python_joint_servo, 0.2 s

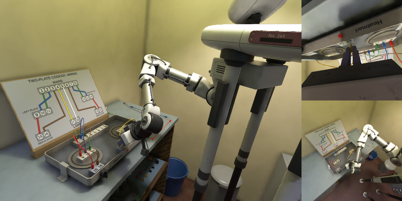R joints -33 107 -111 127 63 -99 142, 378 431 80, 67 24 -71, -33 94 0, 7. Torso joints 674. Base. Camera -227 710 539, 77 -53 -35, -54 -84 9
arm.servo_j([-0.582, 1.865, -1.931, 2.217, 1.097, -1.724, 2.482])
arm.gripper.move(0.007)
torso.move(0.674)
base.move(0.000, 0.000, 0.000)

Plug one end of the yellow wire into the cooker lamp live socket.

arm.servo_j([-0.586, 1.854, -1.944, 2.213, 1.084, -1.722, 2.486])
arm.gripper.move(0.000)
